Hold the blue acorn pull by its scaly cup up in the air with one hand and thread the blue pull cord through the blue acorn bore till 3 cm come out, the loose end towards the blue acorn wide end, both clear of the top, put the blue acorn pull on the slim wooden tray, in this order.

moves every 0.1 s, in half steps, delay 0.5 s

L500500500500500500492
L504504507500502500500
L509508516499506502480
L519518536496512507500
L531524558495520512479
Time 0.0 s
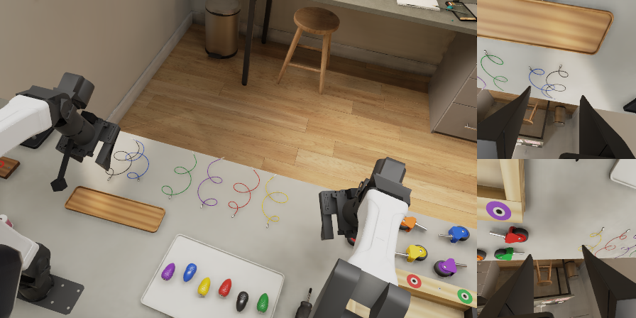C549 R568686358490589545401494489075 L419687404515592537407500537071

L544532581494530514500
L553540597492538517492
L554544601491540519500
L550542594491538519500
L542534573492530515500
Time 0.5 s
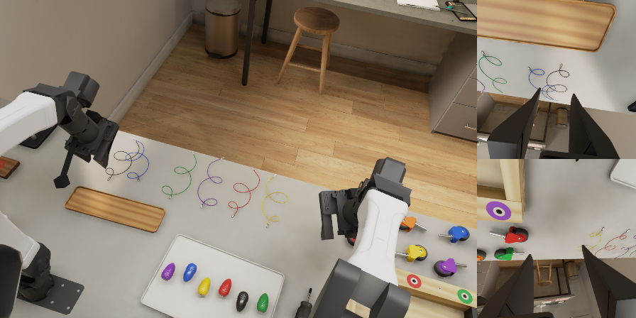C549 R568686358490589545401494489075 L422690409514593534410498543027

L531526551493522510500
L518518528494514508500
L508510514
hold
L503502503
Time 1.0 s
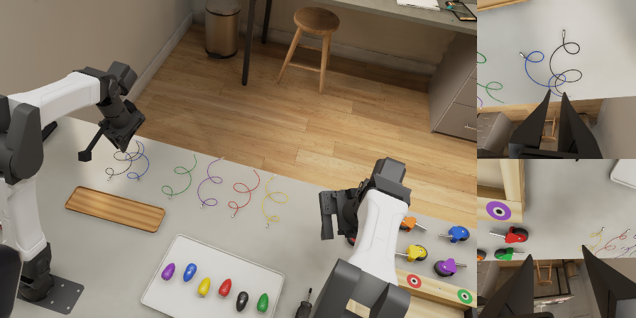C549 R568686358490589545401494489075 L432698429510596526425490565019

hold
L502508501497502503500
L506518498493502506500
L512536497486504508500
L515554496479506512500
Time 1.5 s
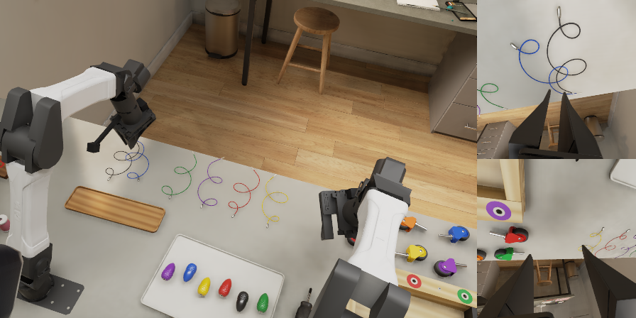C549 R568686358490589545401494489075 L434700432508597523429490570019

L516562497475506515500
L514558498477504515500
L508550498482504511500
L504542499490502507500
L502534499493502504500
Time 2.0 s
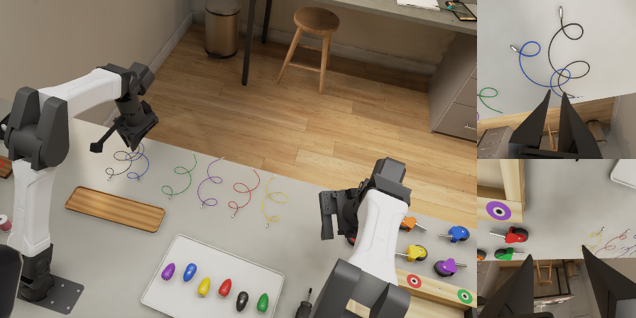C549 R568686358490589545401494489075 L436705432505599516431492572019

L502538499493502504481
L500538500
L500538500
hold
hold
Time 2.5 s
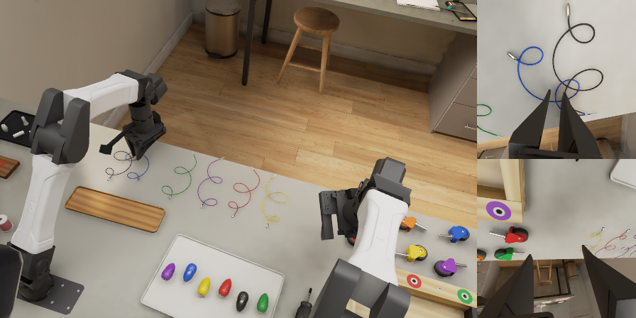C549 R568686358490589545401494489075 L438712432499600506432495574019

hold
hold
hold
L500538500493500504517
hold
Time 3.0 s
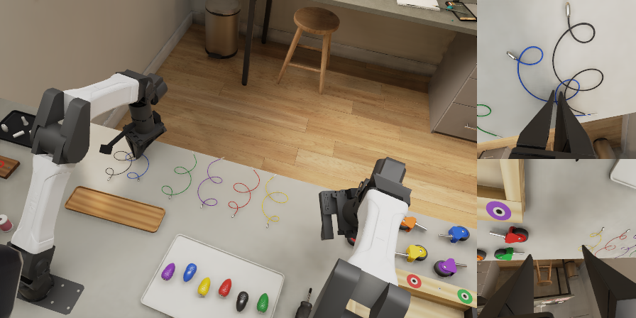C549 R568686358490589545401494489075 L438712432499600506432495574004

hold
hold
hold
hold
hold
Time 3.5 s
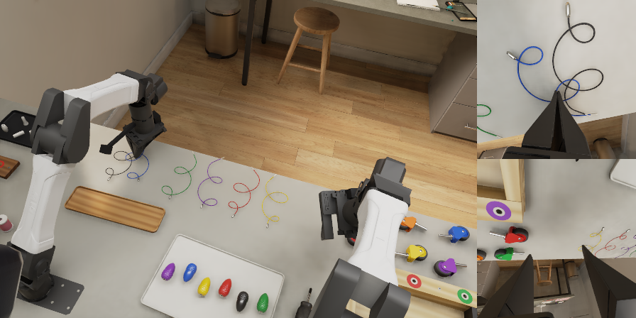C549 R568686358490589545401494489075 L438712432499600506432495573003

hold
L502538499
L502542499
L499544498
L499538496
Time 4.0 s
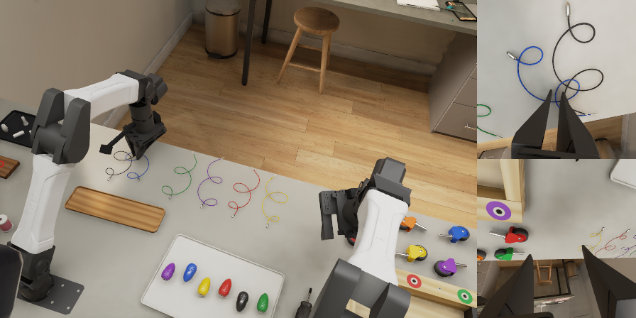C549 R568686358490589545401494489075 L438712432499600506432495574015

L501544496495502504500
L499548496
L499550496
L499552496
L500500500500500500500
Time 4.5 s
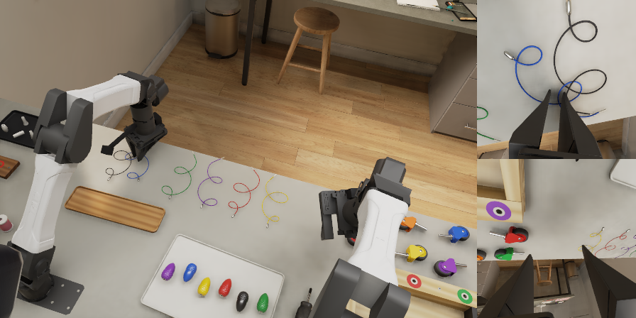C549 R568686358490589545401494489075 L438714432499600505433495574018

L499500498496500501500
hold
L504502501
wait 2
L502504501
L502508499499500502500
L502512499
L502514501
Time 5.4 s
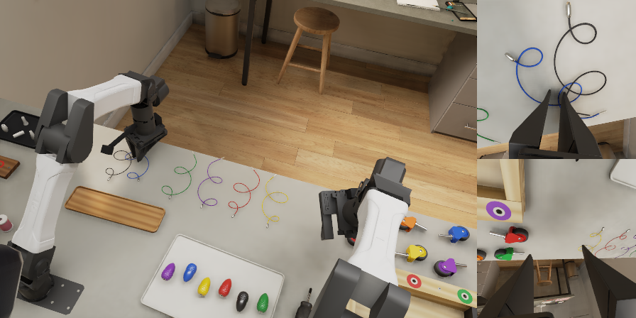C549 R568686358490589545401494489075 L438714432498600504433496574018

L502516501
L502516499
L502516499498500501482
hold
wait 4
L497510505500498500500
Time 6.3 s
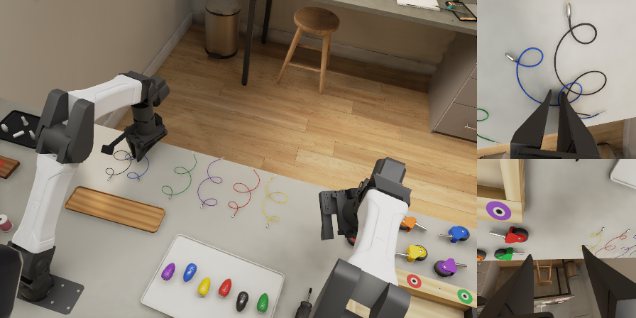C549 R568686358490589545401494489075 L438714431499600502432497574000

L499502504501496498500
L501486502504494493500
L499468502506492486500
L492450502513490482500
L489436505521492477500
L485428504526492476500
L483426505526494476500
L478426504526494476500
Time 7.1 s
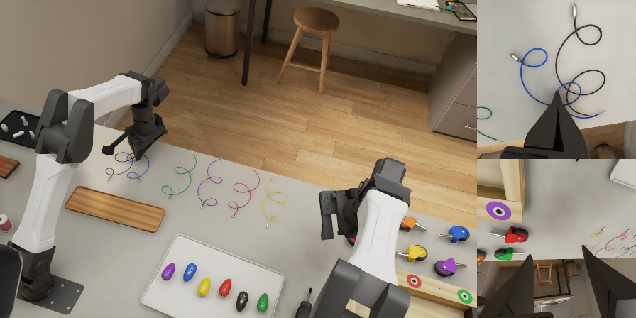C549 R568686358490589545401494489075 L438712431502600503430499572000

L476424505526494476500
L474420505526494476500
L473418506526494476500
L473418508527494478500
L474424505523494479500
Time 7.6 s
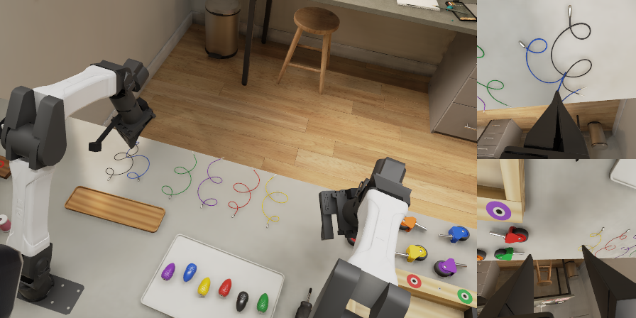C549 R568686358490589545401494489075 L435698432518596521426499568000

L480438504520496484500
L486456502515498487500
L494474500
hold
hold
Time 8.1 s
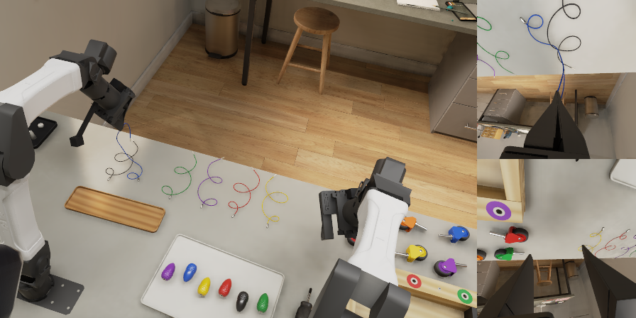C549 R568686358490589545401494489075 L429681434532586539423500564000

hold
hold
hold
hold
hold
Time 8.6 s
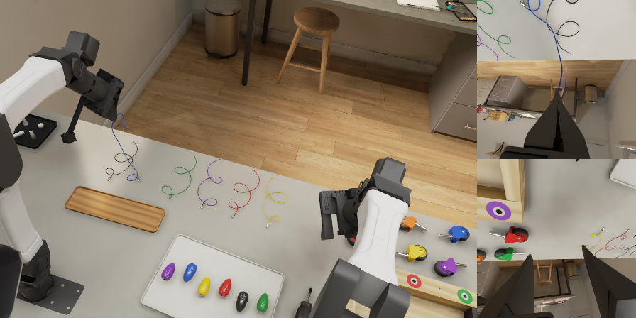C549 R568686358490589545401494489075 L428676434536582544422500563000

hold
hold
hold
hold
hold
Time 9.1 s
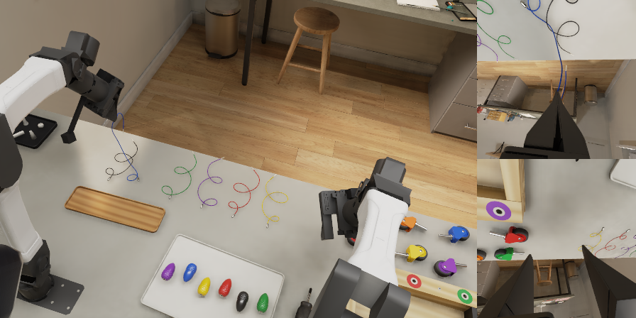C549 R568686358490589545401494489075 L428676434536582544422500563000

hold
hold
hold
L496488499503498497500
L492478500505498496500
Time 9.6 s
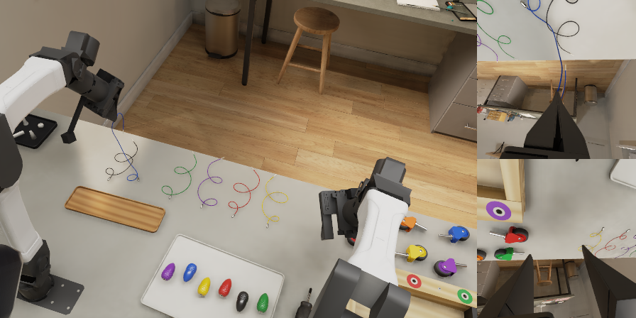C549 R568686358490589545401494489075 L428676434536582544422500563000

L488464501509496493500
L484454503510494493500
L480440504512492490500
L478432504514492490500
L478426504516492489500
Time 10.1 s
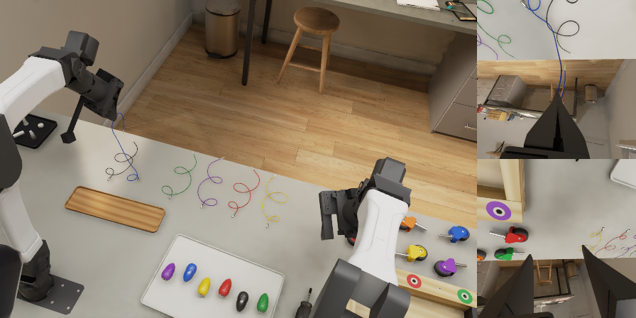C549 R568686358490589545401494489075 L427674434536581546422500562000

L478426504516492489500
L478426504516492489500
L478428504516492489500
L478428502514492490500
L478428502512492490500
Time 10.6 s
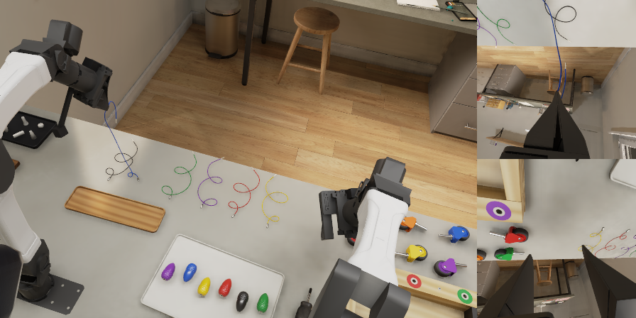C549 R568686358490589545401494489075 L423664435538575554419499558000

L477428500512492492500
L477428498512492492500
L479432498510494493500
L481436499509494493500
L485448500507496496500
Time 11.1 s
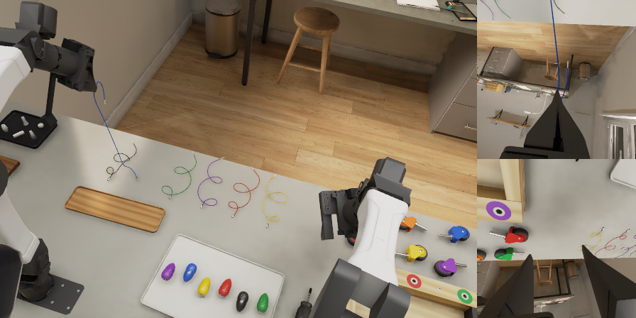C549 R568686358490589545401494489075 L419649436540566563415500553000

L489466499505496496500
L494484500
hold
hold
hold
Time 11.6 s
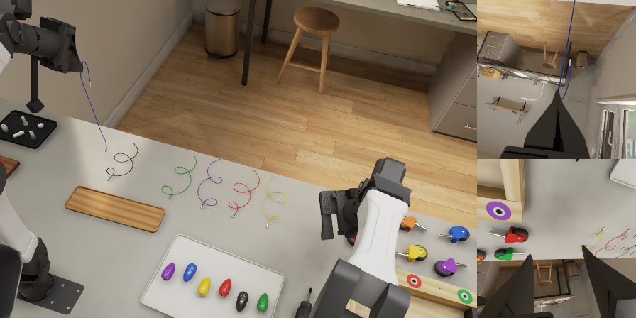C549 R568686358490589545401494489075 L414635436539559570413499549000

hold
hold
hold
hold
hold
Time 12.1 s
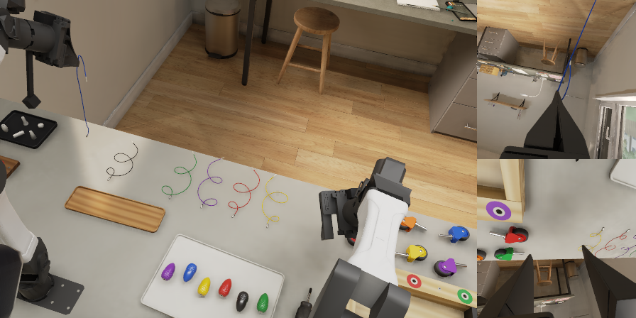C549 R568686358490589545401494489075 L414634436539558571413499549000

hold
hold
hold
hold
hold
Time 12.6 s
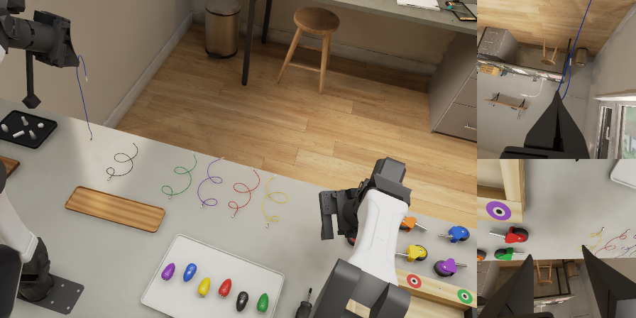C549 R568686358490589545401494489075 L414634436539558571413499549000

hold
hold
hold
hold
hold
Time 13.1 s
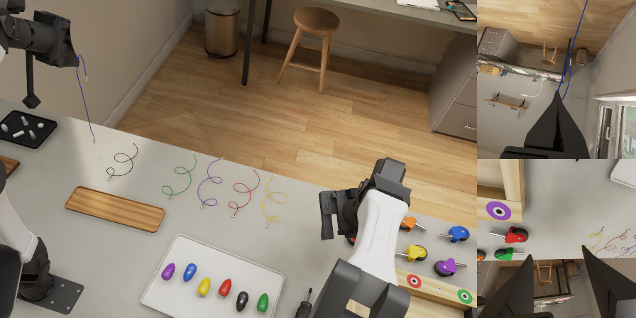C549 R568686358490589545401494489075 L414634436539558571413499549000

hold
hold
hold
hold
hold
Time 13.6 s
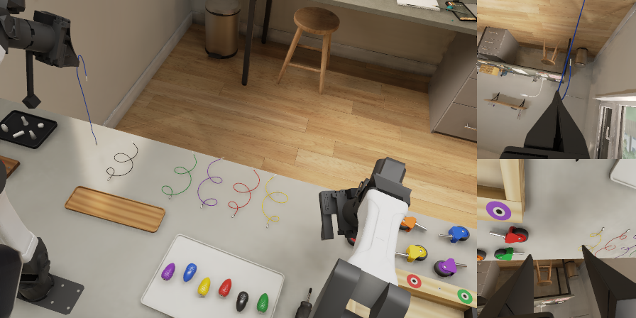C549 R568686358490589545401494489075 L414634436539558571413499548000

hold
hold
hold
hold
hold
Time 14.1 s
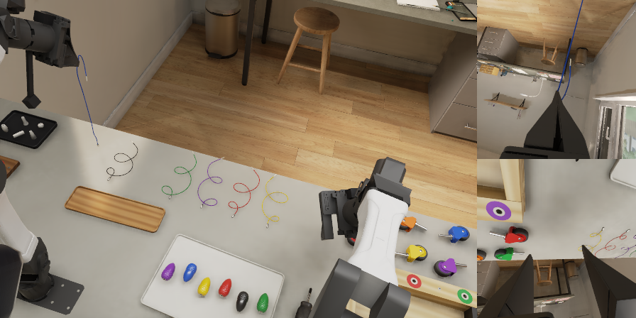C549 R568686358490589545401494489075 L414634436539558571413499548000

hold
hold
hold
hold
hold
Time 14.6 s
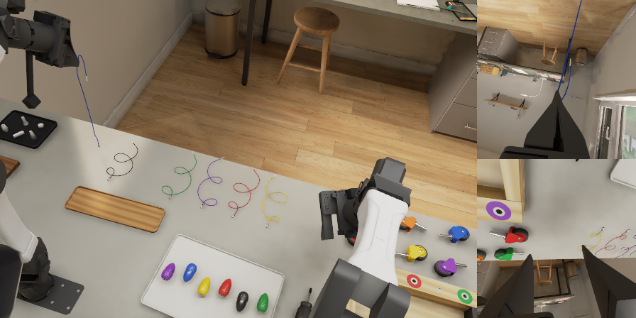C549 R568686358490589545401494489075 L414634436539558571413499548000

hold
hold
hold
L511498501500502500500
L525500501498508501500
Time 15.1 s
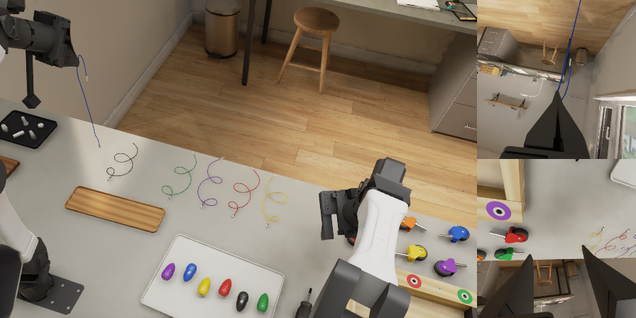C549 R568686358490589545401494489075 L414634436539558571413499548000

L545502504498514501500
R498500501 L566504504498520501500
R489500499499496498500 L582506503496524501500
R478498496499490496495 L588508504496526501500
R459496493496478493500 L591508505497528503500
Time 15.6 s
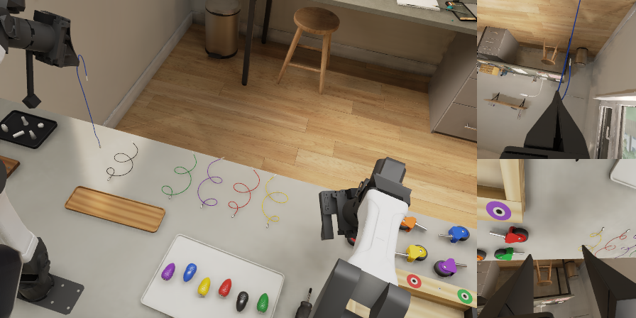C549 R568686358490589545401494489075 L415633436540558571413499550000

R443494489495466489496 L593508506497528503500
R428494488491452484500 L593508506497528503500
R416496485490440480496 L593512504497530503500
R413498486489432476500 L580530498495530506500
R415498487491430476496 L562550492493532510500
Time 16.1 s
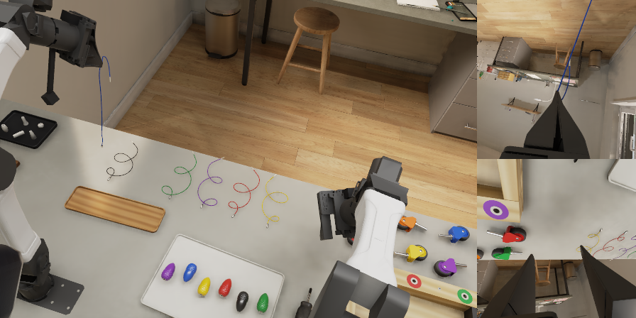C549 R565686358489589544401496483070 L431635437550560562423500563000

R417496486493426475500 L539580485490534517500
R419494488495426474496 L519606478488536522500
R419492488495426474500 L504632472485538527500
R419492488495426474496 L497644468484540530500
R419498488495424474500 L494644466485540529500
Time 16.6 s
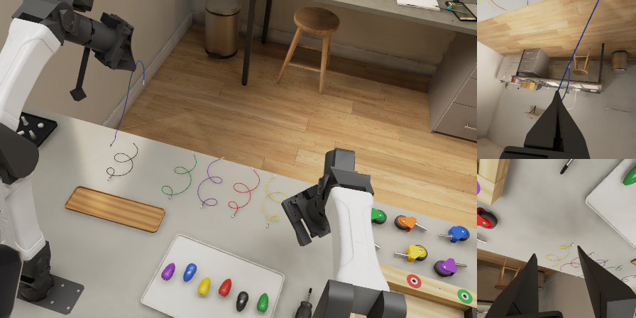C549 R548685356486594532417506444058 L449639438560564548438499578000

R420504490497424474496 L494642466485540529500
R423510491497426476500 L493634462488538531500
R423514491497426476497 L492628459489536532500
R424520491499426475500 L485616448492534536500
R426524490499424475500 L479604442494534537500
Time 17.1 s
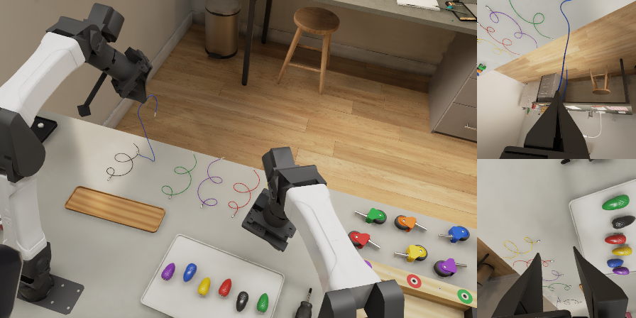C549 R530684353489597521461515409050 L450665433556579525462497592000

R427524492499424475500 L475596434495532539500
R429526491499426475500 L474588431497532538500
R428526489501426475500 L474578432498528538500
R426524490504426476500 L476568438499524534500
R423524491504424476500 L481558447502518529500
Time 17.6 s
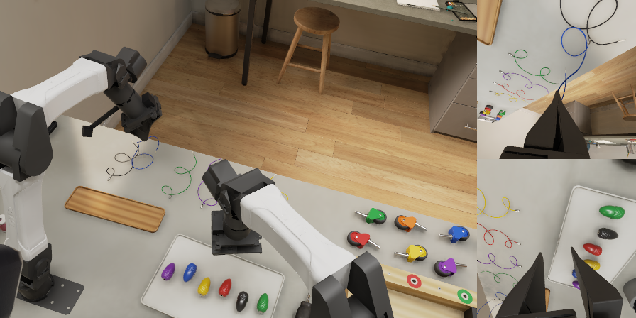C549 R514688352497599515517516403043 L448691423540592506488498599000

R423524493504428476500 L482548453503514524500
R427524494503436480500 L488536464503510518500
R434522494504448484500 L490524474501506512518
R444518495503462489500
R455514496502474491500
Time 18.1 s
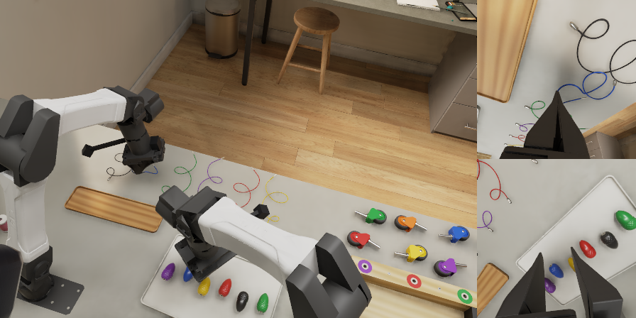C549 R498693350505598517568509427043 L443708410515599498507500600000

R473508500
hold
hold
R494500502
hold
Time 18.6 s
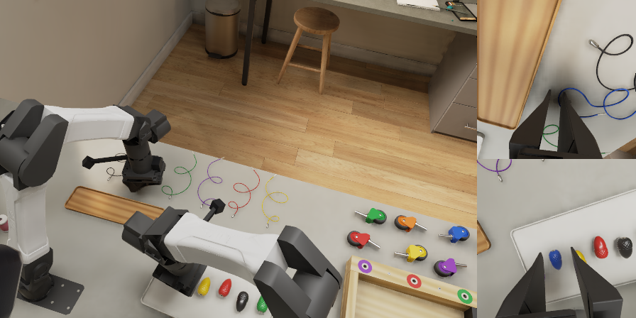C549 R485697348510597521590500456043 L441713405506600498512501599018

hold
L500488500
L500476500502496501500
L500464500502486499500
L499458502504470499500
L499462504505450496500
L497470505507432496500
L493478506507420494500
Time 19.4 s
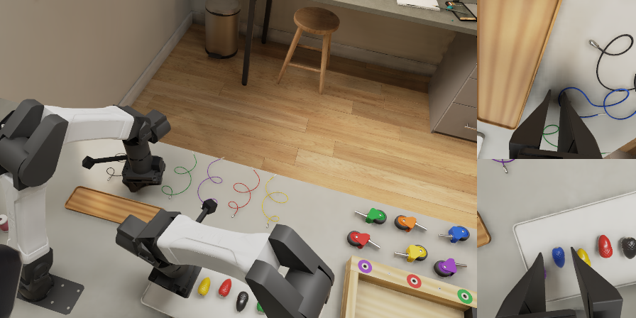C549 R484698348510597521591499458043 L441712404506600498512501599018

L491482507508414491500
L494482508507414490500
L494484508507414490500
L491488507507414488500
L489492505505416488500
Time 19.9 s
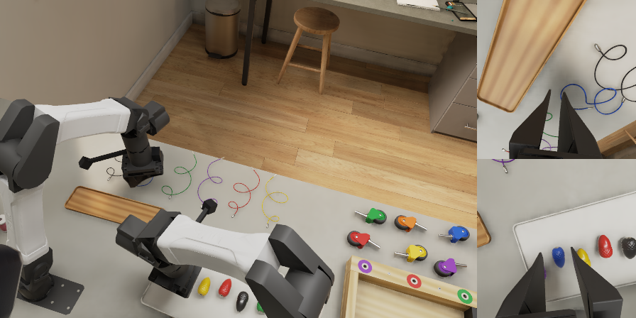C549 R484698348510597521591499458043 L440706405507600503480499598018

L487494506504416486500
L487496506504424486500
L489498505505438488500
L491498505504456491500
L495498504503474495500
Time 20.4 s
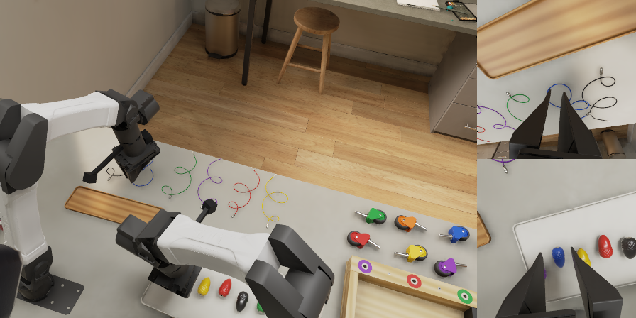C549 R484698348510597521591499458043 L439703406510599513426498567018

hold
hold
R496512499501498502500 L496506509497502503500
R494524495499498504500 L497516518491508507500
R495544489498498507500 L503532530485514515500
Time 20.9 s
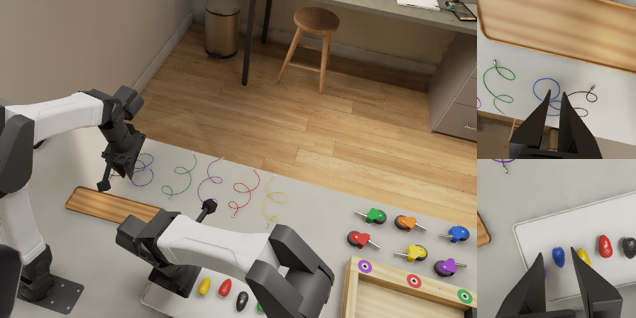C549 R484698348510597521591499458043 L437703407510597520404505526018

R496558485498498507500 L507546540480520518500
R496560487497500505500 L505552540478520519500
R498554492 L505550532480516516500
R499542496499500502500 L503538518485510513500
R501530498 L502526508490506507500
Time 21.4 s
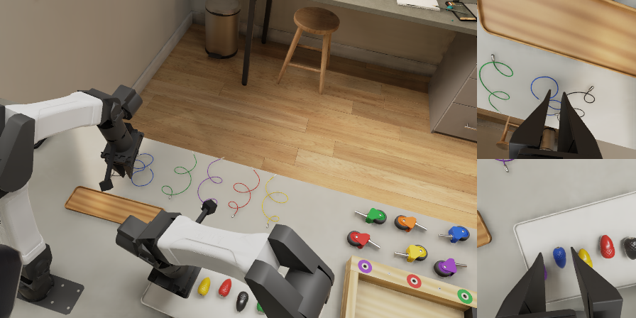C549 R484700348509597521591501458043 L437704408508598517404504526018

R501518496 L501514504
hold
L502508501
R501508498498500499476 L502508501499502502482
hold
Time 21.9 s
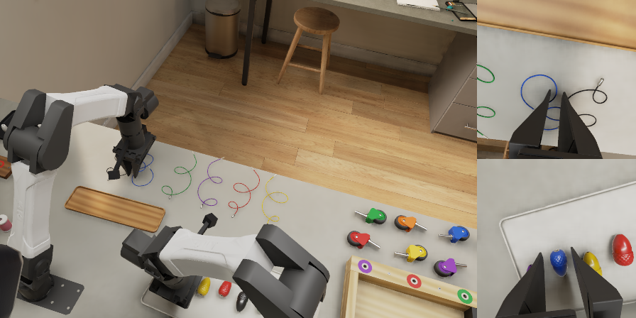C549 R483710346505598521591504458043 L438713415498600503407497537018

R501506498
L494506502501500502500
hold
L498508501
hold
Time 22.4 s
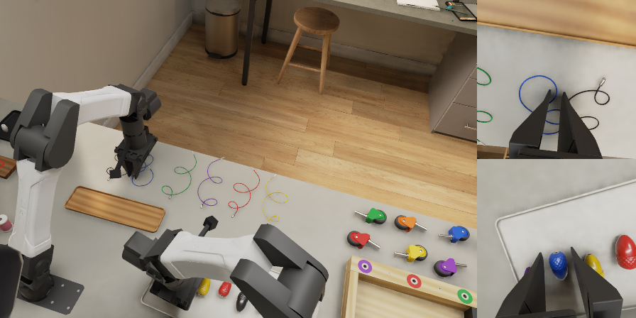C549 R483712346505598520591504458043 L438714415498600502407497537003

hold
R499504498500500500492
hold
hold
R502494499499502502500 L496500501501500502500
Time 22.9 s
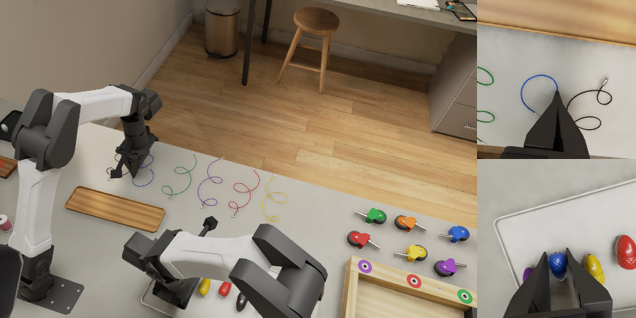C549 R483712346505598520591504458024 L438714415498600502407498537000

R499484498498506507500 L499492502502498499500
R497466497496514516500 L501480502503494497500
R494450502495524524500 L504468505505490494500
R490436509494536537500 L506452507507486490500
R486434517492544546500 L507440509510484485500
R487440527490548551500 L507428509511480480500
R486448539486548554500 L509418508512476478500
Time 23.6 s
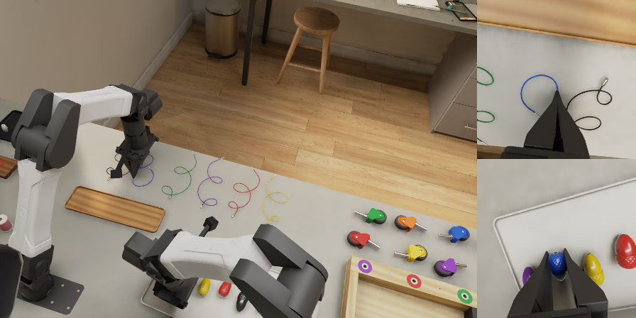C549 R483711345504598519590505456024 L438714415498600501407498537000

R485458556485548556500 L509406508512474476500
R481462570484548559500 L510396505513470471500
R480462581484546561500 L511384509513468467500
R479460587484544561500 L513376511512466463500
R480462591482540561500 L515368510511464459500
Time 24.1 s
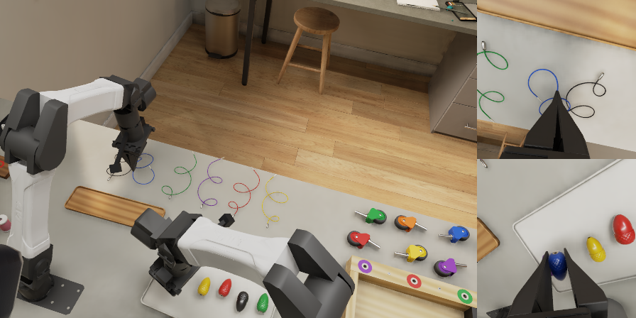C549 R482700348480597515569525432023 L439703416507599507404505526000

R479466593478538562500 L516366506513464457500
R480466595477534565500 L516366499510464455500
R478464598477530565500 L520370490510466455500
R475462603478526567500 L524376483508470454500
R472458604478522567500 L528382475506472455500
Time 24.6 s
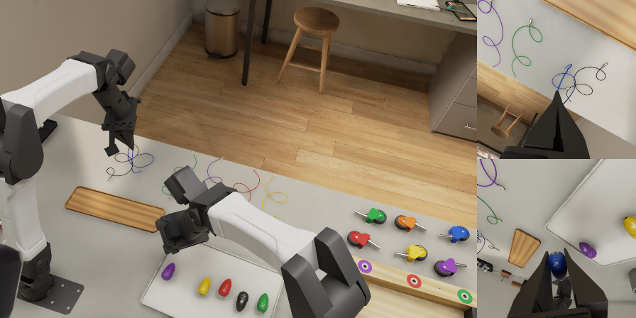C549 R478693363446583516528536411023 L442681418526595520403526505000

R461456603478514567500 L530388475504476457500
R450456594479508564500 L532396474505478461500
R440460573483502555500 L528410475505480465500
R438464551486500544500 L528420473504484470500
R447472534490498530500 L529436471503488474500
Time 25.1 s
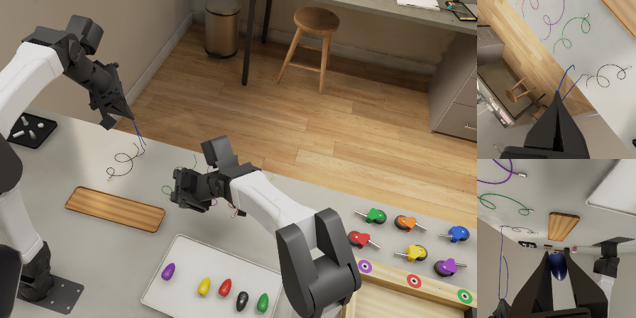C549 R473686384417553520491523403023 L446654417548580535418555485000

R456478521495498520500 L529448469502492477500
R469486509 L525462470501494481500
L521472473501496483500
R492494502501498502500 L518480476501496487500
L513486482
